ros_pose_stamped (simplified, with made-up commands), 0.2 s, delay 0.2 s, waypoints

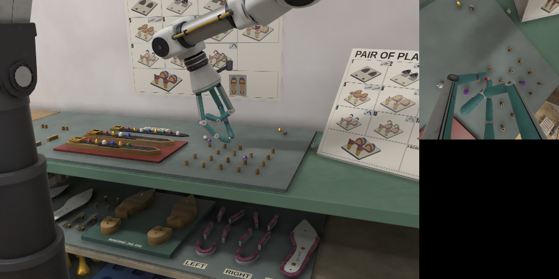R 500 -238 50, 16 -36 -92, -95 -32 -4, 33, tips 0 -12 200, -38 -22 123, -11 7 200. Base. Camera -457 -574 361, 88 37 -30, 38 -93 -3
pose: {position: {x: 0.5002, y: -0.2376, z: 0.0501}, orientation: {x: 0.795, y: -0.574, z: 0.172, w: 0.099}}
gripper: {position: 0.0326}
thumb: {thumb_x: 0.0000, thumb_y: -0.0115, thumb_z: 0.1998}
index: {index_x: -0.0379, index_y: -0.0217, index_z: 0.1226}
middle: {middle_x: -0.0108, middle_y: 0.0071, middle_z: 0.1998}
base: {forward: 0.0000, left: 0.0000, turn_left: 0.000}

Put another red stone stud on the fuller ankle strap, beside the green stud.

pose: {position: {x: 0.4471, y: -0.1290, z: 0.0536}, orientation: {x: 0.721, y: -0.663, z: 0.088, w: -0.179}}
gripper: {position: 0.0180}
thumb: {thumb_x: 0.0000, thumb_y: -0.0080, thumb_z: 0.1986}
index: {index_x: -0.0379, index_y: -0.0216, index_z: 0.1231}
middle: {middle_x: -0.0071, middle_y: 0.0025, middle_z: 0.1981}
base: {forward: -0.0001, left: -0.0005, turn_left: 0.000}
